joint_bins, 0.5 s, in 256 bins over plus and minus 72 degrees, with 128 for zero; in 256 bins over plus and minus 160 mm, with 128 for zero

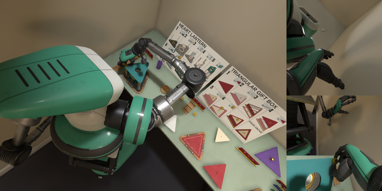R joints 104 44 -102 103 126 -60 -64, 427 -46 130, 2 2 -100, -35 94 1, 7, tips 16 32 107, 18 63 108, 7 44 72, -10 40 64, -22 40 57. L joints -54 14 1 133 20 87 -73, 223 304 240, 53 65 54, 3 62 -78, 96, tips 15 12 123, 21 -106 124, 4 -106 125, -13 -107 122, -28 -104 102. Torso joints 238. Base. Camera -99 -195 945, 40 0 -92, 22 -97 10

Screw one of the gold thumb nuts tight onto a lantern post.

128 128 128 128 128 128 128 34 123 121 129 131 135 129 128 128 128 128 128 128 128 128 128 128 128 128 128 128 128 128 255 128 128 128 128 128 128 128 128 128 128 128 128 128 128 128 128 128 128 128
